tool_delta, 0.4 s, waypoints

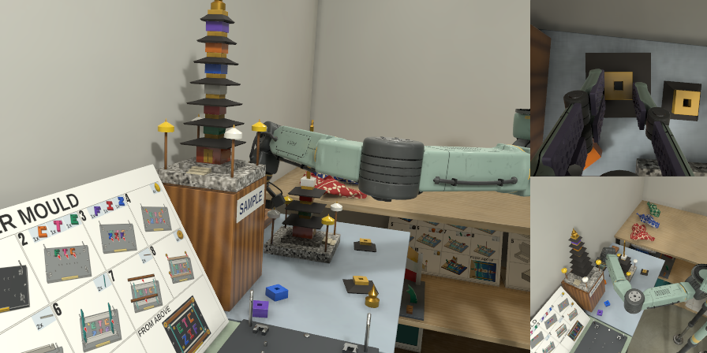R -67 370 1098, -40 91 10, 23 -1 97, 27. Base. Camera 427, 1 21 98, 100 -5 0

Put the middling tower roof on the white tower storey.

R539541346499508503490 B500500500
